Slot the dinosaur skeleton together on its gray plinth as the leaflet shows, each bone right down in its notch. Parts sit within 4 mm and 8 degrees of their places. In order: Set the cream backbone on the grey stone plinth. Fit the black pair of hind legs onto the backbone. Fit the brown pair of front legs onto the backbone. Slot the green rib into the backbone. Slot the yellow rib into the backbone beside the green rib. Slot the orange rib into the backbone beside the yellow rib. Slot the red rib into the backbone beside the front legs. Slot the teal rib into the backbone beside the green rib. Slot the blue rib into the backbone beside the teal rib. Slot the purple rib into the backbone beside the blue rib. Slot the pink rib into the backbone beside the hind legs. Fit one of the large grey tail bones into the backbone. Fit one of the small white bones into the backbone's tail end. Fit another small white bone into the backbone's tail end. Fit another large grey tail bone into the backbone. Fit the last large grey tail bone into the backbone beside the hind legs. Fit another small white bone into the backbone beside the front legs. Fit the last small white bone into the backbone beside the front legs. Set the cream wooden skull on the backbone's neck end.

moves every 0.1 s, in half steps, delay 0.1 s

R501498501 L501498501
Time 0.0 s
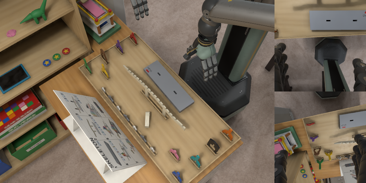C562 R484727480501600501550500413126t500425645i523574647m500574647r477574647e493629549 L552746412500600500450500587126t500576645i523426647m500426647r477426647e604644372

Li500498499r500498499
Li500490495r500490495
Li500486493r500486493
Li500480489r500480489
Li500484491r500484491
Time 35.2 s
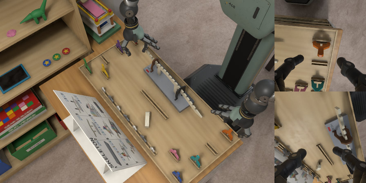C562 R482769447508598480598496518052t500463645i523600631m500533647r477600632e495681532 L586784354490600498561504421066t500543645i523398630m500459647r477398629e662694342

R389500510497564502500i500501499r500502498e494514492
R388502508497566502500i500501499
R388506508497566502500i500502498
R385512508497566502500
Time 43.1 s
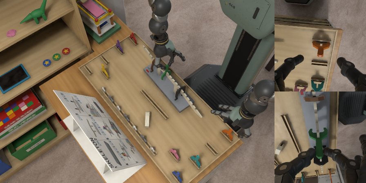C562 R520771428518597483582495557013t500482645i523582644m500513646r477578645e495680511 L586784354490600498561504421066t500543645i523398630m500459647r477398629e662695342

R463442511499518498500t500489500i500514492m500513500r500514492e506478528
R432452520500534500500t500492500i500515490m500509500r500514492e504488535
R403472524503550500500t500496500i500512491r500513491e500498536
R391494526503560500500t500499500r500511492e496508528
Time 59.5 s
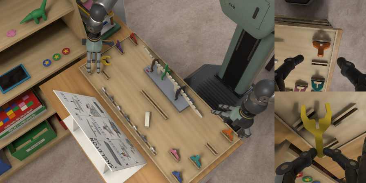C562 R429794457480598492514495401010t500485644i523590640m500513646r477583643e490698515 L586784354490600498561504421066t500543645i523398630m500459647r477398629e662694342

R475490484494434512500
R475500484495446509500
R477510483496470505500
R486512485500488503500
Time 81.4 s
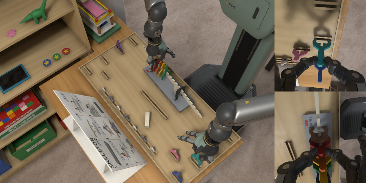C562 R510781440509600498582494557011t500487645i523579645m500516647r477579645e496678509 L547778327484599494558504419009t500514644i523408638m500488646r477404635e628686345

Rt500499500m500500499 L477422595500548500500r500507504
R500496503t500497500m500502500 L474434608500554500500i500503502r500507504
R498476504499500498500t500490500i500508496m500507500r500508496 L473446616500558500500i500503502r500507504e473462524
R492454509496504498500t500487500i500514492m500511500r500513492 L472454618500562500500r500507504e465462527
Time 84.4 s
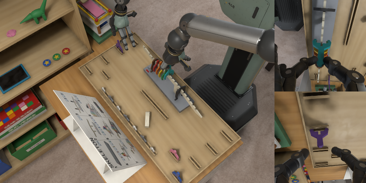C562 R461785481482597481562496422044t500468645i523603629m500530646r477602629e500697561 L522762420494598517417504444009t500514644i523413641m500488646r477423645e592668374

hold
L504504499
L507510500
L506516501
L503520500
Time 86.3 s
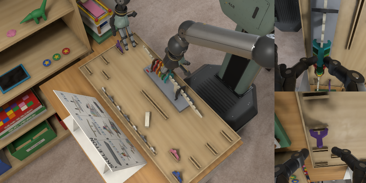C562 R461785481482597481562496422044t500468645i523603629m500530646r477602629e500697561 L523770420493598517417504444009t500515644i523413641m500488646r477423645e590673373

Lt500501500
L503494498t500501500m500500499
L504472495t500503500i500498499m500497500r500497499
L503450485499498498500t500508500i500494496m500492500r500490495
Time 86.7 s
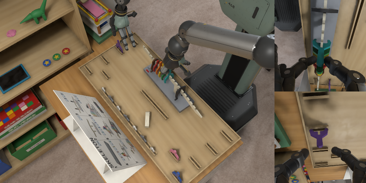C562 R461785481482597481562496422044t500468645i523603629m500530646r477602629e500697561 L523769419493598517417504444013t500516645i523413641m500486646r477423645e590673372

L503444452497484500500t500511500i500490492m500489500r500486493
L505454415498470501500i500491493m500490500r500486492
L507472384500458500500i500493494r500487491e548494461
R503496498 L506490370502448499500r500489491e545504460
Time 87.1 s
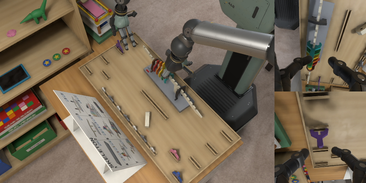C562 R461785481482597481562496422044t500468645i523603629m500530646r477602629e500697561 L523759406491598515427503432033t500526645i523406637m500476646r477408638e597669369

L506504364500442500500i500495496r500491493
L506512364498438501500
L506516370500438500500i500496497
L507520368499436498500i500496497
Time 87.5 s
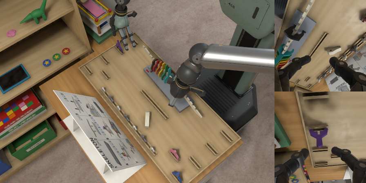C562 R461784481482597481562496422044t500468645i523603629m500530646r477602629e500697561 L525760377485598510464504407036t500528645i523403634m500474646r477398629e607671360

L504522368497436500500i500496497e513526480
L506526367498436501500i500496496e505526484
L506528370498436501500i500496496
L507532371498438501500
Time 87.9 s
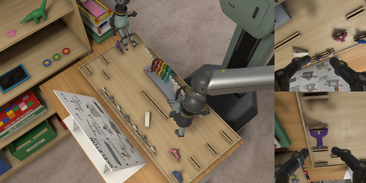C562 R461784481482597481562496422044t500468645i523603629m500530646r477602629e500697561 L526766348483598503512505401037t500528645i523400631m500474646r477398629e611677354

L504536371498442501500
L503538376498448501500
L504538394498458501500
L503534415498470501500
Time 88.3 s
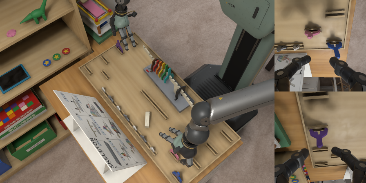C562 R461784481482597481562496422044t500468645i523603629m500530646r477602629e500697561 L527774320483598495551505414037t500528645i523397629m500474646r477398629e607686353

L503530442497482500500
L503526468
L502514486
L503504498
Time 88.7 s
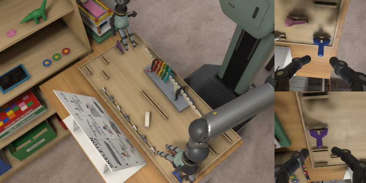C562 R461784481482597481562496422044t500468645i523603629m500530646r477602629e500697561 L527781308484599493561504421037t500528645i523397629m500474646r477398629e601694354

hold
hold
hold
hold
L503510500t500497500m500503500
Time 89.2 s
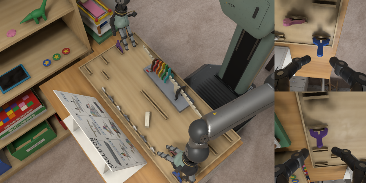C562 R461784481482597481562496422044t500468645i523603629m500530646r477602629e500697561 L527781308484598492561504421037t500528645i523397629m500474646r477398629e601694354

L503520500502500499500t500495500m500505500
L503524500
L501524502t500495500m500505500
L503520500t500495500m500505500
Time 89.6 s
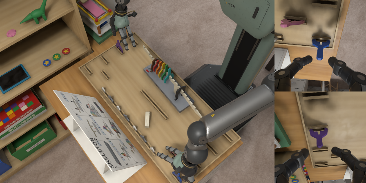C562 R461784481482597481562496422044t500468645i523603629m500530646r477602629e500697561 L527784308485599493561504421029t500524645i523397629m500477646r477398629e599697355

L503512500t500495500m500505500
L504506502t500495500m500505500
L504502502t500495500m500505500
Lt500495500m500505500
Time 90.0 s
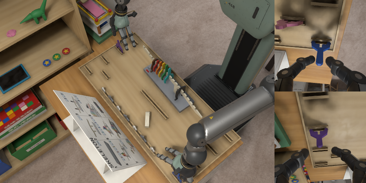C562 R461784481482597481562496422044t500468645i523603629m500530646r477602629e500697561 L527788308485599493561504421019t500519645i523397629m500483646r477398629e599699355

Lt500496500m500505500
Lt500496500m500505500
L504494502t500498499i500501501m500504498
L504474502t500494497i500504503m500511495r500504503
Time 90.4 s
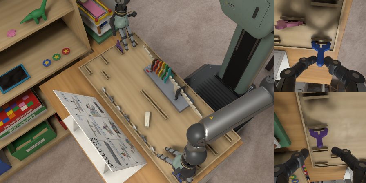C562 R461784481482597481562496422044t500468645i523603629m500530646r477602629e500697561 L527788308485599493561504421012t500515645i523397629m500486647r477398629e599699355

L503448508500502500500t500489495i500506505m500518491r500506505
L504422532500516500500t500488495i500506505m500518492r500506505
L505410562500530500500t500488495i500506505m500518492r500506505
L506414586501542502500i500506505r500506505
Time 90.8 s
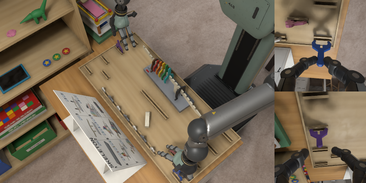C562 R461785481482597481562496422044t500468645i523603629m500530646r477602629e500697561 L527778311485599494557504418009t500515644i523402633m500488646r477403633e602692354

L505428602500546500500i500507505r500507505
L503444609500550500500i500507504r500507504
L503452616502554499500i500507504r500505503
L504460620502556499500i500507504r500506503
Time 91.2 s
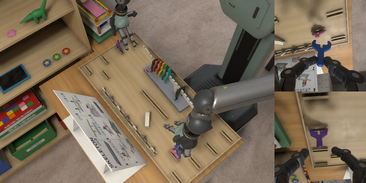C562 R461784481482597481562496422044t500468645i523603629m500530646r477602629e500697561 L527762332482598498526503404009t500514644i523410638m500488646r477410639e610680353

L503466622502556499500i500507504r500507504
L502472624503558500500i500507504
L503478622503558500500i500507503r500506503
L504484623502558499500e478478524
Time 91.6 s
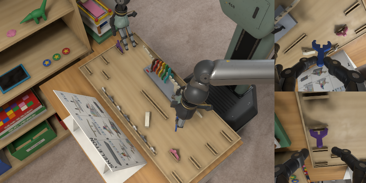C562 R461784481482597481562496422044t500468645i523603629m500530646r477602629e500697561 L526754359484598506484503401009t500514644i523418643m500488646r477417643e612673356

L504488623502556499500e472476529
L502494624503554500500r500502501e468484530
L502500627503552500500
L503512622502548499500
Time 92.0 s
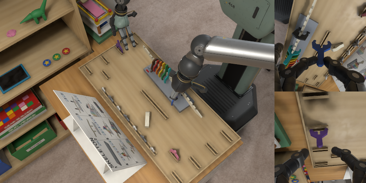C562 R461785481482597481562496422044t500468645i523603629m500530646r477602629e500697561 L526752386488598513444504417009t500514644i523423645m500488646r477421645e607668361

L504522613500542500500
L505534592501534502500
L504542568503524500500
L504542538503514500500
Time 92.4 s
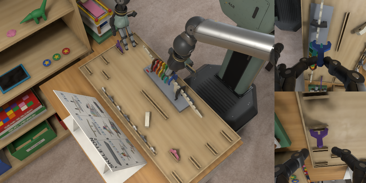C562 R461785481482597481562496422044t500468645i523603629m500530646r477602629e500697561 L526757410493599516421504439009t500514644i523423645m500488646r477422645e598669368

L502534516
L504518502
L504504499
hold
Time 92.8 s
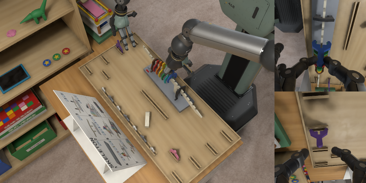C562 R461785481482597481562496422044t500468645i523603629m500530646r477602629e500697561 L526764415494598517417505444009t500514644i523423645m500488646r477422645e594673368

hold
R502504499500502500500t500502500m500499500 L503506500
R503510498502504499500t500505500m500496500 L503512500497500500500
R503516498 L503518500
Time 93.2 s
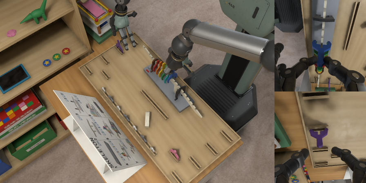C562 R461785481482597481562496421044t500469645i523603629m500530646r477602629e500697561 L526765415494598517417504444009t500514644i523423645m500488646r477422645e594673368

R502518499t500505500m500496500 L503520500e492506503
R503518500t500505500m500496500 L503520500
R503516500t500505500m500496500 L503520500
R503510500t500505500m500496500 L503518500
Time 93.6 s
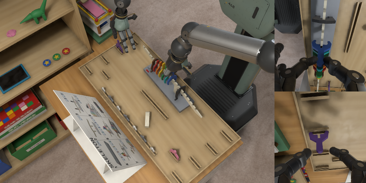C562 R461789481483597482561496421034t500474645i523603629m500526646r477602629e499698559 L526769415494599516417504444009t500514644i523423645m500488646r477422645e592675369

R503508500t500505500m500496500 L504514499
Rt500505500m500496500 L504508499
Rt500505500m500496500 L503504500
Rt500505500m500496500 L503502500
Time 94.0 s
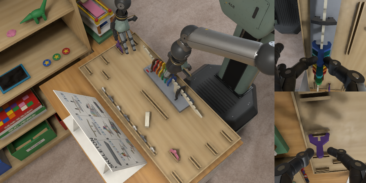C562 R461792481482597482561497421024t500479645i523603629m500521646r477602629e499699559 L526773415494599516417504444009t500514644i523423645m500488646r477422645e591677368

Rt500505500m500496500
Rt500505500m500496500
Rt500505500m500496500
Rt500505500m500496500
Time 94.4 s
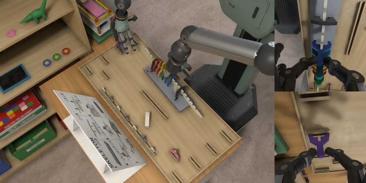C562 R461791481482597482561496421014t500485645i523603629m500517646r477602629e499699559 L526773415494599516417504444009t500514644i523423645m500488646r477422645e591677368

Rt500501500m500499500
R503492498t500504498i500498502m500492497r500499501 Lt500492497m500512495
R508472494t500509496i500494505m500485494r500497503 L502498499501500502500t500498499m500504499
R516446485t500512494m500481491r500494505 L502498499504500502500t500501500m500499500
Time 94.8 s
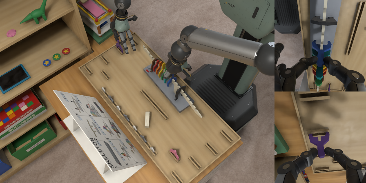C562 R461790481482597482561496421010t500487645i523602630m500515646r477602629e499699559 L526773415494599516417504444009t500514644i523423645m500488646r477422645e591677368

R536422465500496500500i500494505m500483492r500494505 L504498499
R556410445500490500500t500512495i500494505m500482493r500494505e494456469 Lt500501500
R568408435500478500500i500494505r500494505e494448462 Lt500501500m500500499
R572410430500464500500i500493505r500493505e494450456 L503494498t500504500i500498499m500497500r500498499
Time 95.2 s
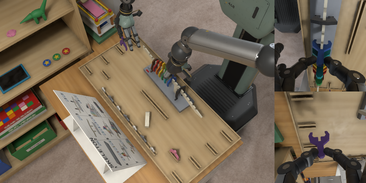C562 R470774472483597481565496424009t500488644i523595635m500514646r477596635e499693557 L526773415493598517417504444013t500516644i523423645m500486646r477422645e592678367

R574414428502454499500m500482492r500493504e495450454 L502470496497498500500t500509500i500490495m500491500r500490495
R577414426502448499500r500493504e497448447 L502448486497494500500t500512500i500486493m500488500r500486492
R579416422499446498500i500497502r500493504e501446442 L501444452499478498500t500513500i500483490m500487500r500486492
R583424418499444498500i500496502r500493504e510434437 L503458415500458500500t500509500i500488492r500487491
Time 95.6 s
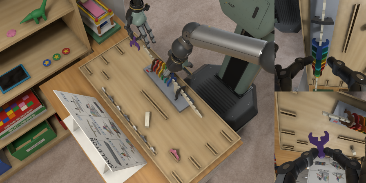C562 R486755457491597477587497451008t500488644i523589640m500514646r477587640e498681547 L526766413493598516420504441029t500524645i523412640m500477646r477412640e594674368

R585430414500442500500r500493504e513432432 L502482390500444500500i500489492r500489491
R586438411500440500500r500493503e513444425 L501504380500436500500i500492494r500492493
R587450410499442498500i500496502e509458417 L501516386500432500500
R589466412499442498500e509468410 L501522393498432501500i500498498
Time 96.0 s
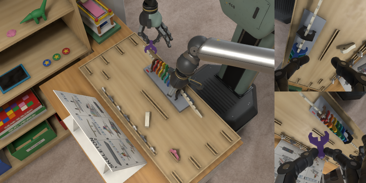C562 R504741438502597475600496493008t500488644i523585642m500514646r477579644e501667533 L526763389487598512452505412043t500531645i523399630m500471646r477400631e603674360

R590496411499444498500i500495502e503488399 L501526396498432501500r500498499
R585530417499448498500e498510398 L500528399500434500500
R569570432499450498500 L500532399500434500500i500499499
R546596452497454500500i500497501 L499536400498434501500
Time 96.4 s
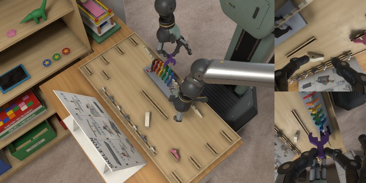C562 R523743419513597478594496534008t500488644i523580644m500514646r477577645e503664512 L526770366483598505502505400043t500531645i523398630m500470646r477397629e609680354

R526602475497464500500 L499542397498434501500
R513590490498474501500 L499546397498436501500
R504568499498486501500 L499546407497446500500e484532499
R501546502 L500544424497458500500
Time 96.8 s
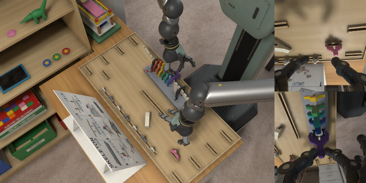C562 R529764414518597482582496557008t500488644i523578645m500514646r477577645e500673499 L526780343483598496549505413043t500531645i523398629m500470646r477397629e610689351

R501524504 L499536450498476501500
L501528474
L501514492
hold
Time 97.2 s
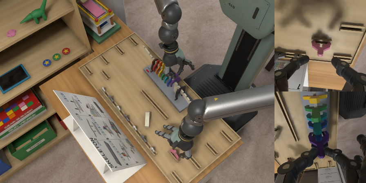C562 R529768414518597481582496557008t500488644i523577645m500514646r477577645e499677497 L526787332484598493561504421043t500531645i523398629m500470646r477397629e608694351

R500498503
hold
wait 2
R500498503 L500496503
hold
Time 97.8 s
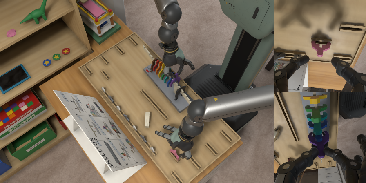C562 R529768414518597481582496557008t500488644i523577645m500514646r477577645e499677498 L526788332484598493561504421043t500531645i523398629m500470646r477397629e608694350

hold
hold
R498504501502498496500e502500493 L501504502t500498500m500502500
R496512501504498492500 L501510502499500498500t500496500m500504500
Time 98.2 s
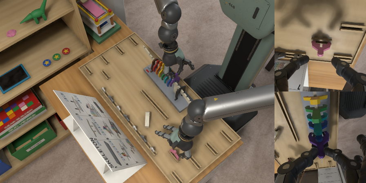C562 R528768414518597481582496557008t500488644i523577645m500514646r477577645e499677498 L526787332483598493561504421043t500531645i523398629m500470646r477397629e607694351

R496518501504500495500 L501516502
R500522503 L501520502t500496500m500504500
R502522503 L502520503t500496500m500504500
R504520502 L502518503t500496500m500504500
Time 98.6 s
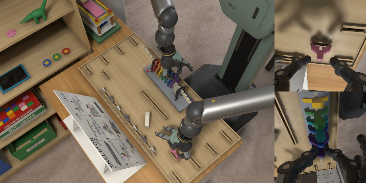C562 R528773414522596484581491557008t500488644i523577645m500514646r477577645e498678496 L526792332484598492561503421035t500527645i523398629m500475646r477397629e606696351

R501516502 L501512502t500496500m500504500
R501514502 L501506502t500496500m500504500
R501510502 L501502502t500496500m500504500
R501506502 Lt500496500m500504500
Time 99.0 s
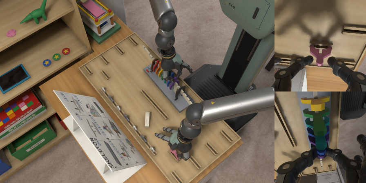C562 R528777414522596484581492557008t500488644i523577645m500514646r477577645e498681495 L526794332484598492561503421027t500523645i523398629m500479646r477397629e606698351

Lt500496500m500504500
Lt500496500m500504500
Lt500496500m500504500
Lt500496500m500504500
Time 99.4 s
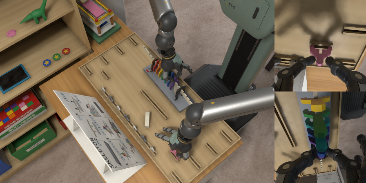C562 R528777414521596484581492557008t500488644i523577645m500514646r477577645e498681495 L526794332484598492561503421018t500519644i523398629m500484646r477397629e606698351

Lt500496500m500504500
Lt500496500m500504500
Rt500508497m500487495 Lt500499500m500499500
R501500502503498500500t500502499m500496499 Lt500497498i500501501m500507497r500501501
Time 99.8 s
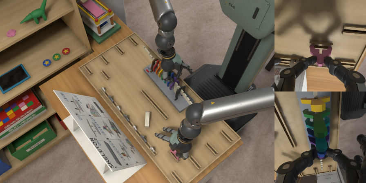C562 R528777414521596484581492557008t500488644i523577645m500514646r477577645e498681495 L526794332484598492561503421012t500516645i523398629m500486647r477397629e606698351

Rt500499500m500501500 L502492503t500492497i500506505m500514494r500504503
L503472510500502500500t500489495m500520491r500507506
Rt500499500 L504448525500508500500i500506505m500518492
Rt500499500m500500499 L505426556500526500500t500489495i500506505r500506505
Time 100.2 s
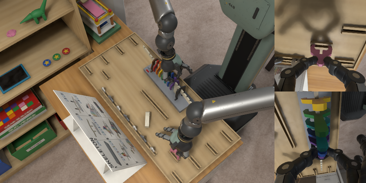C562 R528777414522597485581491558012t500486645i523577645m500516647r477577645e498681494 L526791334484598492560503420009t500515644i523402633m500489646r477402633e606697351

R501490504t500496500i500502499m500503500r500502499 L511416583500546500500i500507505r500506505e518444504
R501466504498502501500t500490500i500510495m500508500r500510495 L513416599500560500500t500489496i500507505r500507505e516442508
R494440502497506500500t500487500i500517491m500511500r500517491 L514424600502566499500i500507504e511448511
R473424498500520500500t500486500m500512500 L513436599502568499500i500507504
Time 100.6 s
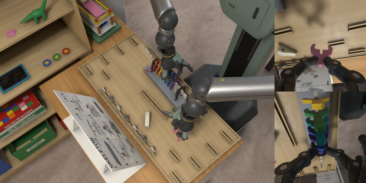C562 R527772414521596484582492557021t500481645i523582643m500520646r477582643e498679495 L527774352482598498527503404009t500515644i523409639m500488646r477410639e612686351

R446422496501538502500t500487500i500513491m500512500r500513492 L510442598500568500500i500507504
R412452494501552502500t500488500i500510492m500512500r500510492 L510446598500568500500i500507504
R389486490502558503500t500488500m500512500r500508494e498502507 L510452601502568499500
R381516490504564505500t500487500i500505496m500512500e495514491 L508458605502568499500
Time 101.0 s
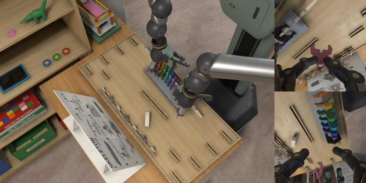C562 R513760412515597479595492530049t500467645i523599632m500534646r477599633e499674501 L529761373483598507477503403009t500515644i523417643m500488646r477414642e613677354

R386532489504566505500t500489500e494524482 L511470610502568499500i500503501
R394546490502566503500t500493500 L514490613502564499500
R399552490502566503500r500501499 L513514606502560499500e459492529
R399558490505566504500 L511546583502552499500i500501501e457510523
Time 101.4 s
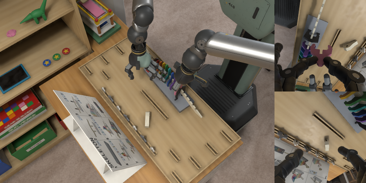C562 R488768409502598478598494480070t500456645i523602629m500543646r477602630e498679498 L531757397490598514433504426009t500515644i523421645m500488646r477414642e608671359

R401562490505564504500 L505564549500536500500e463526511
R402570487504564502500 L505560524501520502500e473532501
R405572487504560502500 L503544508e485524497
R420568491502548503500 L503522500
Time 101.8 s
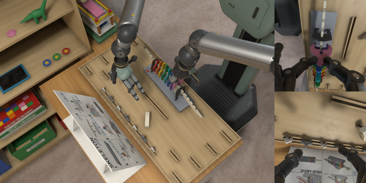C562 R465782407492598484577496437071t500455645i523602630m500544646r477602629e498690487 L532769406494598516417504444009t500515644i523422645m500488646r477414642e600674362

R438562492501534502500 L503504500500500500500i500499499
R460548498500518503500
R482532499500506503500
R493516500 Li500501500
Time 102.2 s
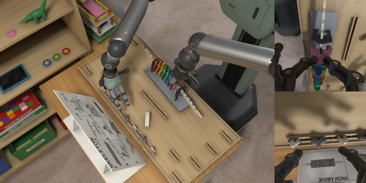C562 R453794405488599488562498421071t500455645i523602630m500544646r477603629e502702475 L532771406494598516417504444009t500515644i523421645m500488646r477414642e600675362

hold
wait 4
R504498502 L503500500
hold
R504498502
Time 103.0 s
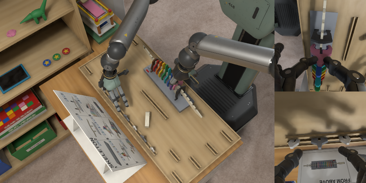C562 R452796405488598488562498421071t500455645i523602630m500544646r477603629e502704474 L532771406494598516417504444009t500515644i523423645m500488646r477414642e600675362

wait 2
R504506502t500502500m500498500 L504504502
R502514503502502499500t500505500m500495500 L505510504
R502520503 L504518502
R504524502t500505500m500495500 L501522502
